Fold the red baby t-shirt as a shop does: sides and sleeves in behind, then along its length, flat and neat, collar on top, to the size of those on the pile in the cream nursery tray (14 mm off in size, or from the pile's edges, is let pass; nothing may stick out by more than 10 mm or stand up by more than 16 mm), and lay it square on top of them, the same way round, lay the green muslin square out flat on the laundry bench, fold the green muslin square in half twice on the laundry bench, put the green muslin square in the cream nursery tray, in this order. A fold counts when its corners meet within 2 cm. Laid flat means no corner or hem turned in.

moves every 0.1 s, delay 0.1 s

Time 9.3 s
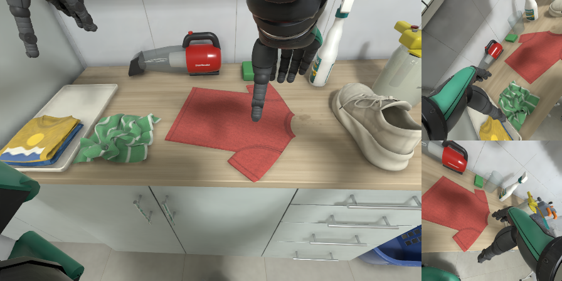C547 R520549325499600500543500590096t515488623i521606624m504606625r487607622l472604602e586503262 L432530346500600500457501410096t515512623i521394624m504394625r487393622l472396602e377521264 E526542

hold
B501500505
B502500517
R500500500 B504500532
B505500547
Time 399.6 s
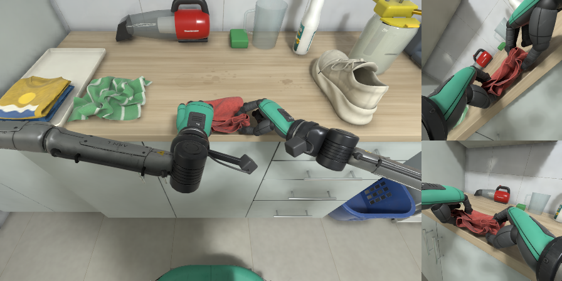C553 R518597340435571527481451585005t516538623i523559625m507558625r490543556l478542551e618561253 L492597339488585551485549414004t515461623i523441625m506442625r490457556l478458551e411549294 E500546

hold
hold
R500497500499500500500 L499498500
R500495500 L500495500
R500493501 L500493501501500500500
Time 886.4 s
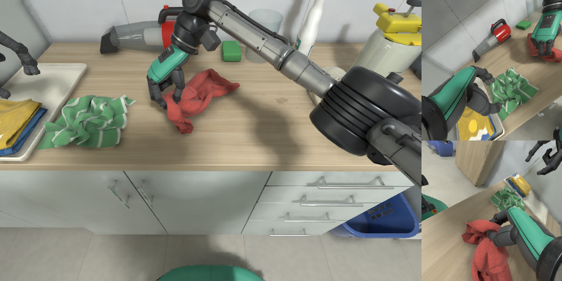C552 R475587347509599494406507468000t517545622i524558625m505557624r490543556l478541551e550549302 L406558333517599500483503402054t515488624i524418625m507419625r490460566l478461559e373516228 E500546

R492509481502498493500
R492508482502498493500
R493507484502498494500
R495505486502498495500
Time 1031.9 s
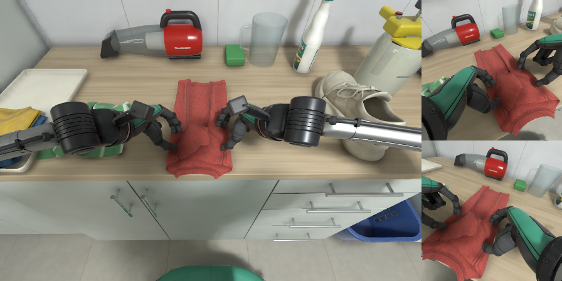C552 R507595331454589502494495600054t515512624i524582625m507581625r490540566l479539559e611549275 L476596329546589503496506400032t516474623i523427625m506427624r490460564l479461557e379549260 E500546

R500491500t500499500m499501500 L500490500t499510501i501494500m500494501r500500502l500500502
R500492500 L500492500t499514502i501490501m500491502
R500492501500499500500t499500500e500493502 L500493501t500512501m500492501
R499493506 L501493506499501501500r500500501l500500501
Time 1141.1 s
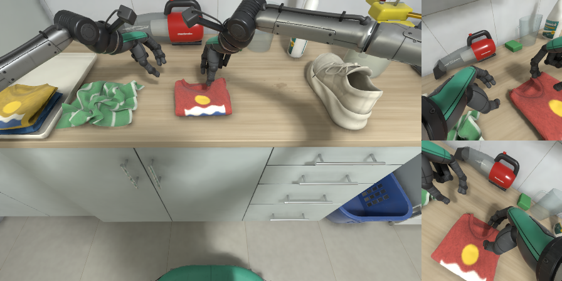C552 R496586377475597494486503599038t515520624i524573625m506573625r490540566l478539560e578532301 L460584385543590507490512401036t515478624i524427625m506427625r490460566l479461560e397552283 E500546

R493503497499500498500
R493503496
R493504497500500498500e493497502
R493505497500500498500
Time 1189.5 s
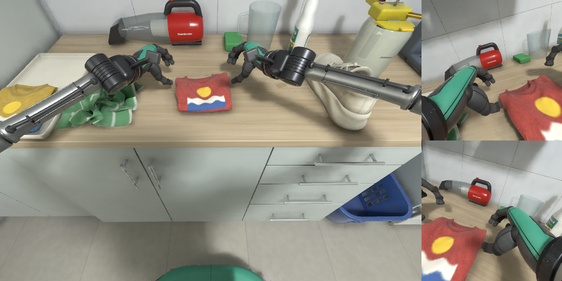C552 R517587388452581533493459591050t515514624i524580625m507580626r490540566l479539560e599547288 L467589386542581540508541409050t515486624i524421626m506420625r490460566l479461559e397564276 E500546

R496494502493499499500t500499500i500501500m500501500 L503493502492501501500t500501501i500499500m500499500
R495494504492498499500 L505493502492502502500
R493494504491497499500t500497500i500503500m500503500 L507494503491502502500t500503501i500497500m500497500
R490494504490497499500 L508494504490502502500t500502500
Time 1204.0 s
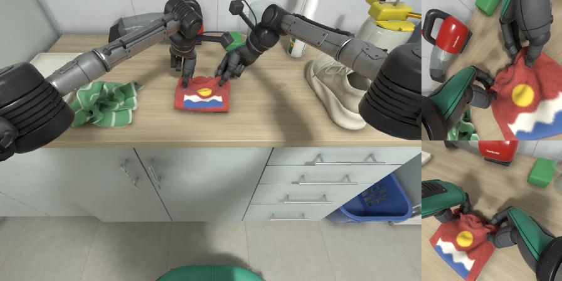C552 R507596384451576457479537590004t516540623i523559625m507558625r490543556l478541551e564541303 L478598383479595479496478403003t517459622i524442625m506442624r490457556l478459551e436547302 E500546

L501500498500503500500
L501500498500503500500i498511497
L500500498t501484494m499508497
Li498511496
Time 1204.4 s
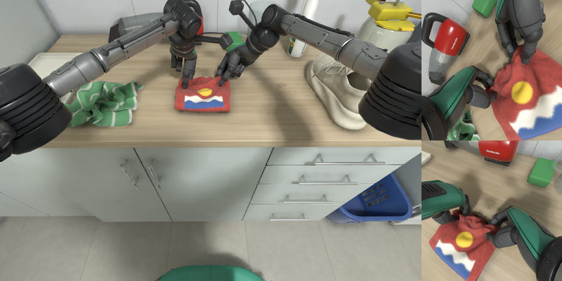C552 R507596384451576457479537590004t516540623i523559625m507558625r490543556l478541551e564541303 L479598382478595479492477403002t517460622i524442625m507442624r490457556l478459551e435548302 E500546

Li498511496
Lt501483493m499508496
Lt501482493i498511496
Lm500509496
hold
Li498512496
hold
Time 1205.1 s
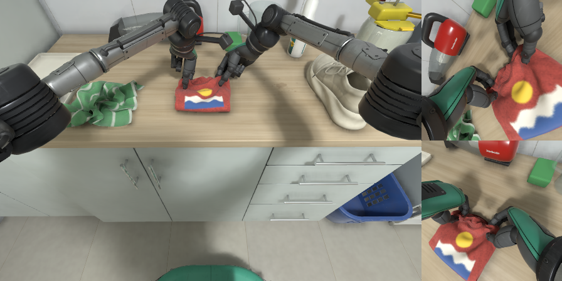C552 R507596384451576457479537590004t516540623i523559625m507558625r490543556l478541551e564541303 L478598382478595479492477403002t517460623i524442626m507444624r490457556l478459551e434548302 E500546

Lt500482492
Lt500481492i497512495
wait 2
R500497499 L500498499
R499495497 L500495498501501500500
R500492496t502519492 L500492497502501500500i498513495e493495500
R500490496501500500500 L500491497502501500500
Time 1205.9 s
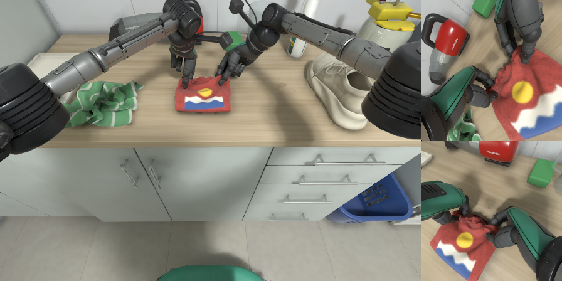C553 R507595384451576457479537590004t516540623i523559625m507558625r490543556l478541551e565541303 L478597382478595480492478403001t517460623i523443626m507444624r490457556l478459551e433547302 E500546

R500489495 L501489496502501500500
R500489494501500501500 L500489495502501500500
R499488494502500501500 L500488495502501500500
R499487493502500501500 L501488494502501500500
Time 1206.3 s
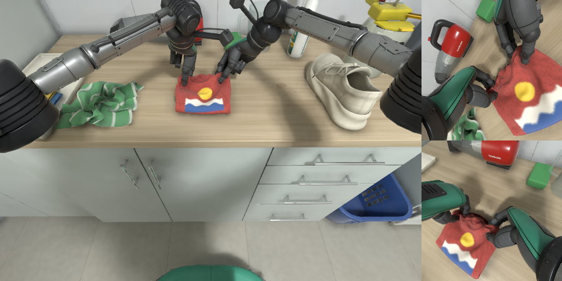C552 R507591382451577459479536591004t516540623i523559625m507558625r490543556l478541551e571539302 L479593381477596483490481402001t517460623i524443626m507444624r490457556l478459551e430546301 E500546

R500488493502500501500e515490497 L501488494503501499500
R500488493502500501500e513490497 L501488494
R500489493 L500490495502501500500
R500490495501499501500 L500491496
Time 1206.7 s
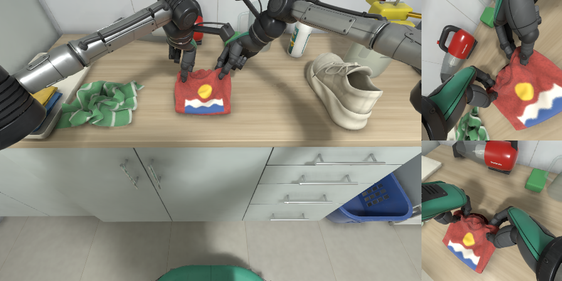C552 R506586379450578461479532592004t516540623i523559625m507558625r490543556l478541551e577535301 L479588378478597487489484402001t517460623i524443626m507444624r490457556l478459551e426545301 E500546

R500496497501499500500 L500496497
hold
R500500500500500500500
hold
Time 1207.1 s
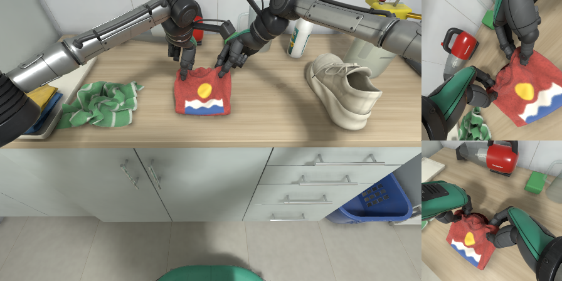C552 R506584378450578462478531592004t516540623i523559625m507558625r490543556l478541551e579534300 L479586377477597489488486402001t517460623i524443626m507444624r490457556l478459551e425545301 E500546

hold
L500499499
R500499499
R500497497501500500500 L500497497501500500500
R500494495502500500500 L500494495502500500500
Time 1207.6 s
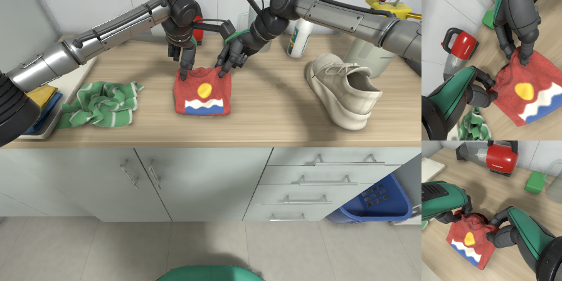C552 R506583377450578462478531593004t516540623i523559625m507558625r490543556l478541551e580534300 L479585377477597489488486402001t517460623i524443626m507444624r490457556l478459551e425544301 E500546

R500491492502500501500 L500492493503500499500
R499490491503500501500 L501490491503501499500
R500489490503500501500 L501490489502501500500
R499489488503500501500 L500489489503501500500
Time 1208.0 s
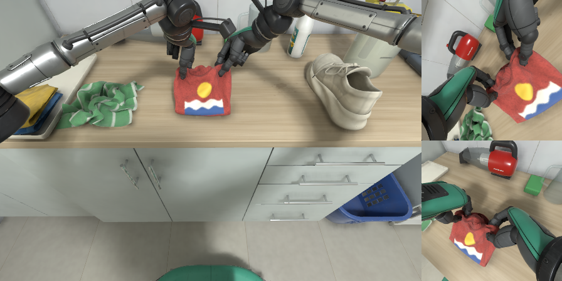C552 R506580374449579465478527594004t516540623i523559625m507558625r490543556l478541551e584532298 L479582374478597493487490401001t517460623i524443626m507444624r490457556l478459551e422544300 E500546

R500489487503500501500 L500489488503501499500
R500488486503500501500 L500489486503500499500
R499487486503500501500 L500488485504500500500
R499488485504500501500 L500488485504501500500
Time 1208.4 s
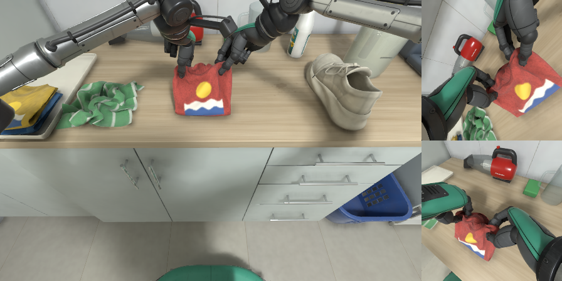C552 R506575369448580469478522595004t516540623i523559625m507558625r490543556l478541551e591529295 L479577369479598498487495401001t517460623i524443626m507444624r490457556l478459551e417544298 E500546

R500489485504500501500 L501489485504501499500e488495496
R501489485503500501500e513492491 L501490485504501499500
R500491486503499501500e511493492 L500491485504501499500
R500491487503499501500e510494492 L500491486503500499500
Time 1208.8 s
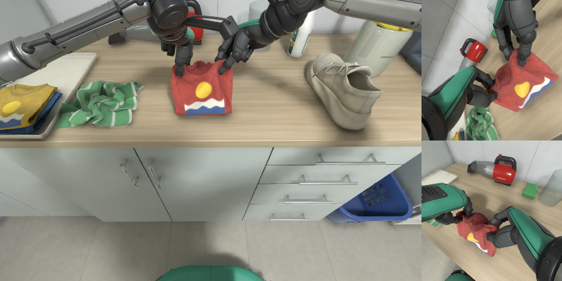C553 R506570362447581474478516596004t516540623i523559625m507558625r490543556l478541551e597526291 L480572362480598506485502401001t517460623i524443626m507444624r490457556l478459551e412542296 E500546

R500492488503500501500 L500492488503500500500
R500493490 L500493490
R500497493 L500497494501500500500
L500499498
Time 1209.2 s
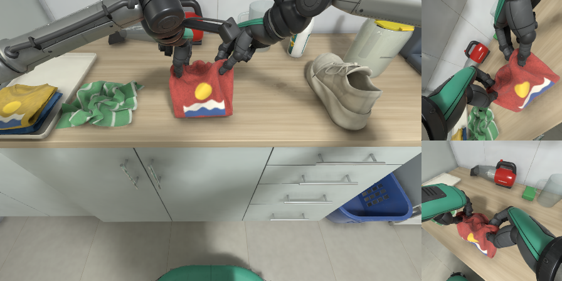C552 R506567358446581477478513597004t516540623i523559625m507558625r490543556l478541551e601524288 L480569358480598510485507401001t517460623i524443626m507444624r490457556l478459551e409542295 E500546

hold
hold
hold
hold
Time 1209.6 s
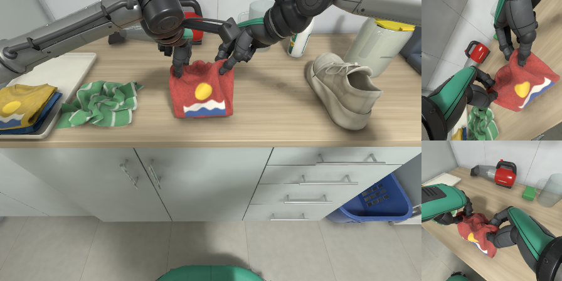C553 R506567358446581477477513597004t516540623i523559625m507558625r490543556l478541551e601524287 L480569357480598510485507401001t517460623i524443626m507444624r490457556l478459551e409542294 E500546

R500499500501500500500
hold
R500500500
hold
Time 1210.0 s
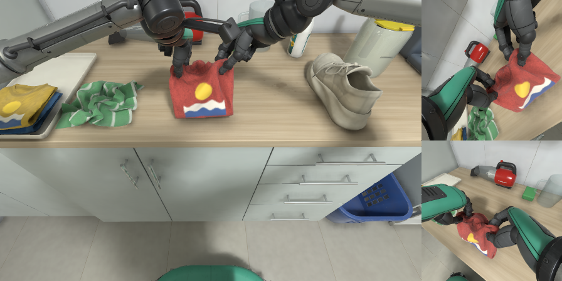C553 R506567358446581477477512597004t516540623i523559625m507558625r490543556l478541551e601524287 L480569357480598510485507401001t517460623i524443626m507444624r490457556l478459551e409542294 E500546

hold
hold
hold
hold
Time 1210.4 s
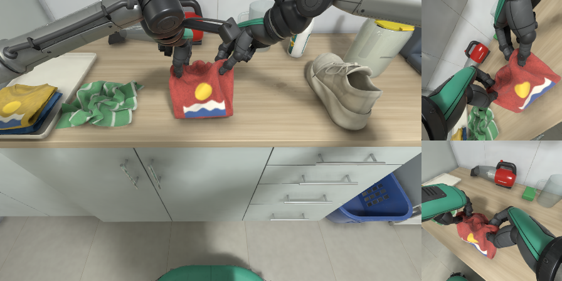C552 R506567358446581477477512597004t516540623i523559625m507558625r490543556l478541551e601524287 L480569357480598510485507401001t517460623i524443626m507444624r490457556l478459551e409542294 E500546

hold
hold
hold
hold
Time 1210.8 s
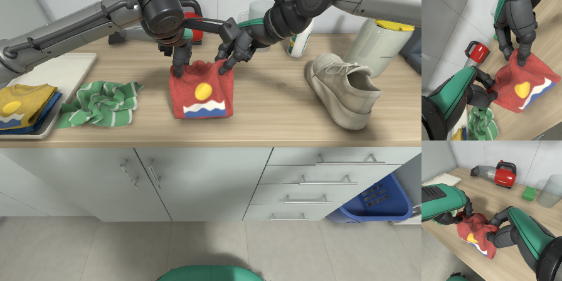C553 R506567358446581477477512597004t516540623i523559625m507558625r490543556l478541551e601524287 L480569357480598510485507401001t517460623i524443626m507444624r490457556l478459551e409542294 E500546

hold
hold
R500498499 L500499499
R500494497 L500495497501500500500
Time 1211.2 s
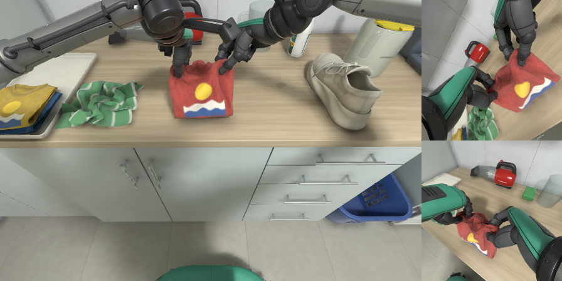C553 R506567358446581477477512597004t516540623i523559625m507558625r490543556l478541551e601524287 L480569357480598510485507401001t517460623i524443626m507444624r490457556l478459551e409542294 E500546

R500490495501500500500 L500489494502500500500
R500486492502500500500 L500484492503500500500
R500483490503500501500 L500482491503500500500
R500482490503500501500 L500481490503500500500
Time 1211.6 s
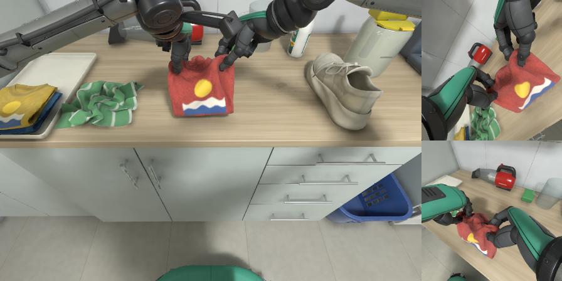C553 R506563355446582479477510597004t516540623i523559625m507558625r490543556l478541551e602523286 L480564355480597513485510402001t517460623i524443626m507444624r490457556l478459551e408541294 E500546

R500482490503500501500 L500481489503500500500
R500482490 L499481489503500500500
R500482490502499500500 L500482490503500500500
R500485491502499500500 L500485492503500501500
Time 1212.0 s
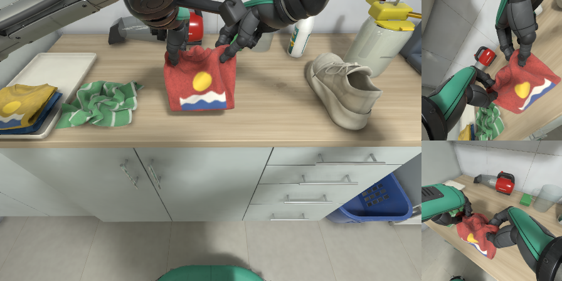C553 R506555351445582482477506597004t516540623i523559625m507559625r490543556l478541551e605521283 L480556351481596518485515402001t517459623i524443626m507444624r490457556l478459551e407538294 E500546

R500488493502500501500e503492495 L500488494
R500493497e502496497 L500492496501500500500
Re501500499
hold
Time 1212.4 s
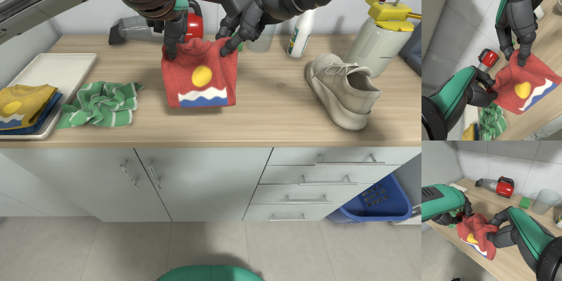C552 R506551349445582484477503597004t516540623i523559625m507559625r490543556l478541551e607518281 L480552348480596520485517403001t517459623i524443626m507444624r490457556l478459551e407536294 E500546

R500499500
R500500499
hold
hold
L500500500
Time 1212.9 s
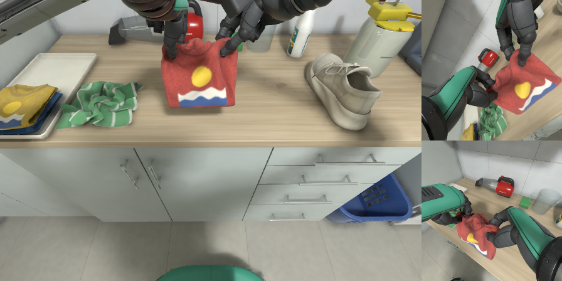C552 R506551349445582484477503597004t516540623i523559625m507559625r490543556l478541551e607519281 L480552348480596520485517403001t517459623i524443626m507444624r490457556l478459551e407536294 E500546

hold
B501503503
B505511512
B510523524
B515535536
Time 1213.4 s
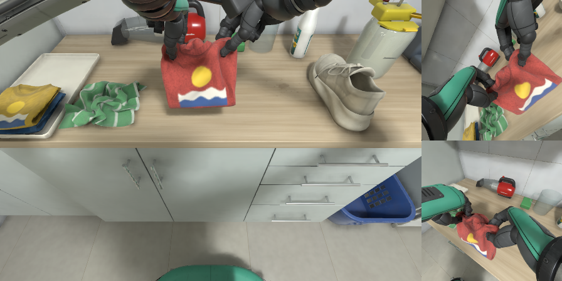C552 R506551349444581484477503597004t516540623i523559625m507559625r490543556l478541551e605519282 L479552349480596520485517403001t517459623i524443626m507444624r490457556l478459551e405536295 E500546

B519545546
B521552554
B522556558
B523557559
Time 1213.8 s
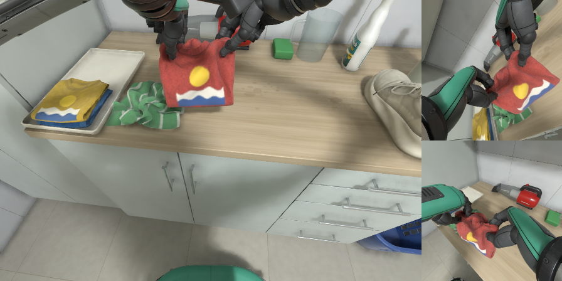C553 R506551349444582484477503597004t517540623i523559625m507558625r490543556l478541551e602519285 L480552349480596520485517403001t517459623i524443626m507444624r490457556l478459551e402536293 E500546

B522554557
B520549552
B517542544
Lm499509496 B514532533
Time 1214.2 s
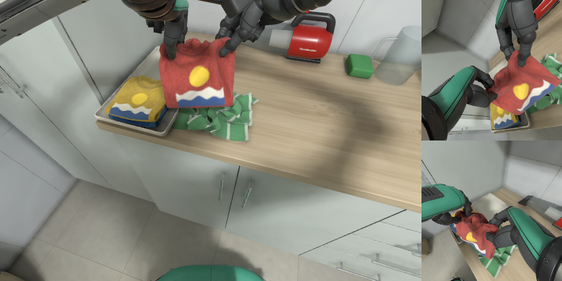C553 R506551349445582484477504597003t517540623i523559625m507558625r490543556l478541551e608519281 L480552348480596520485517403001t516459623i524443626m507444624r490457556l478459551e408536293 E500546

B509520521
hold
hold
hold
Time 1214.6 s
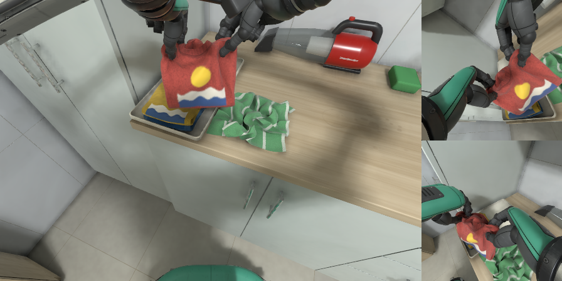C553 R506551349445582484477504597003t517540623i523559625m507558625r490543556l478541551e608518281 L480552348481596520485517403001t516460623i524443626m506444624r490457556l478459551e408536293 E500546

hold
hold
hold
hold
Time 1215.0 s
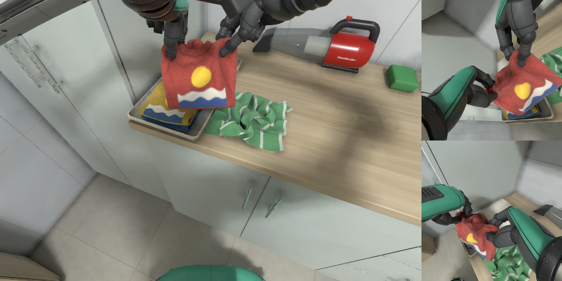C552 R506551349445582484477503597003t517540623i523559625m507558625r490543556l478541551e607519281 L480552349480596520485517403001t516460623i524443626m506444624r490457556l478459551e407536294 E500546

hold
hold
hold
hold
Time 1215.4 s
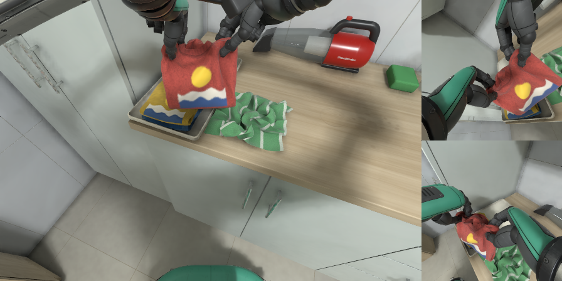C552 R506551349445582484477503597003t517540623i523559625m507558625r490543556l478541551e607519281 L480552349480596520485517403001t516460623i524443626m506444624r490457556l478459551e407536294 E500546

hold
hold
hold
hold
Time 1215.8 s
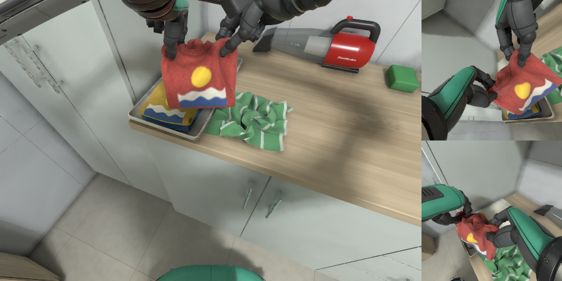C552 R506551349445582484477503597003t517540623i523559625m507558625r490543556l478541551e607519281 L480552349480596520485517403001t516460623i524443626m506444624r490457556l478459551e407536294 E500546

R497501499500501500500 L497501501500502500500
R493503499500503500500 L494502502500503500500
R490504498499504500500 L491503502500504501500
R489504498499505500500 L490504502499505501500
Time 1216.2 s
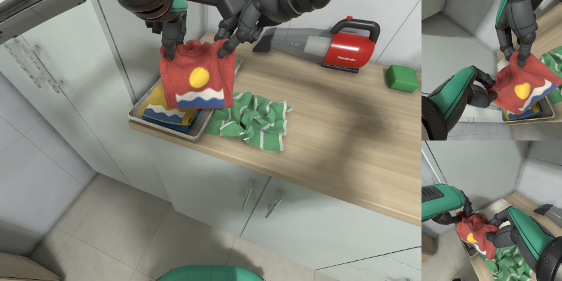C552 R505552349444582485479503598003t517540623i523559625m507558625r490543556l478541551e606518282 L479553349481596521483517403001t516460623i524443626m506444624r490457556l478459551e405537293 E500546

R489504498500506500500 L489505502499505501500
R488504498500506500500 L489506503500506501500
R487505498499506500500 L488506503500506501500
R486506498499506500500 L487505503499506501500
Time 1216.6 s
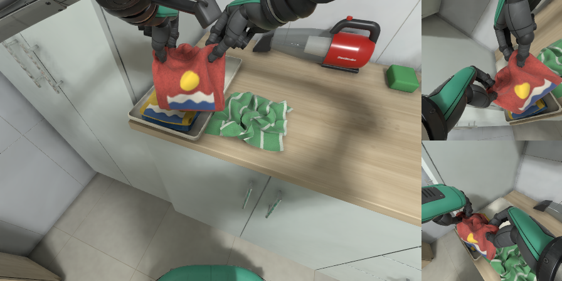C552 R500554348443582489487504599003t517540623i523559625m507558625r490543556l478541551e603517284 L474555350480596522474516405001t516460623i524443626m506444624r490457556l478459551e400538289 E500546

R485507498499506500500 L487505504499507501500
R486507498499507500500e488494508 L487506504499507501500
R486506497499507500500 L487506504500507501500
R486505497499506500500 L487505503500507501500
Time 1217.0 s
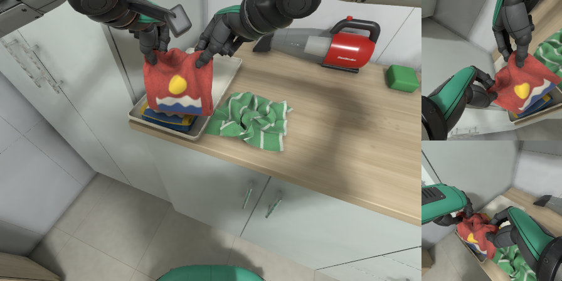C552 R493557348442581493497506600003t517540623i523559625m507558625r490543556l478541551e599516287 L468558352481596522465515408001t517460623i524443626m506445624r490457556l478459551e395539284 E500546

R487506498499506500500 L488505503499506501500
R488505499500506500500 L488505503499506500500
R488505498500506500500 L489505503500505500500
R489505498499505500500 L490504503500505501500
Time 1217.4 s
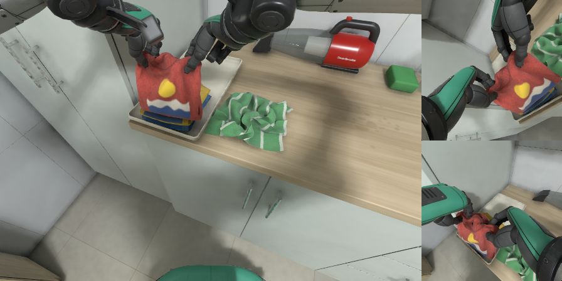C552 R488559347442581498506507600003t517540623i523559625m507558625r490543556l478541551e594515291 L463560354482596523456513411001t517460623i524443626m506445624r490457556l478459551e390540279 E500546

R491504498499504499500 L492503503500505501500
R493503499500504499500 L494503502499504500500
R496501499m499490495 L496502501
L498500500500500500500
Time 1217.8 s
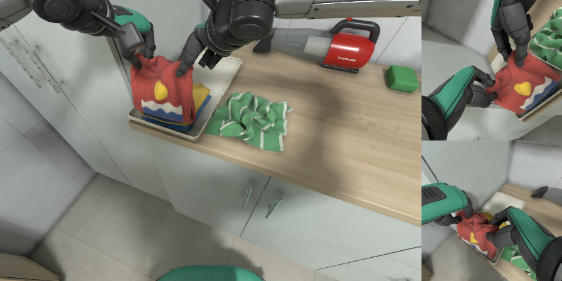C552 R484561347442582501513508599003t516540623i523559625m507558625r490543556l478541551e589515294 L459562355483596524449512415001t517460623i524443626m506445624r490457556l478459551e387541276 E500546

hold
hold
R500500500
hold
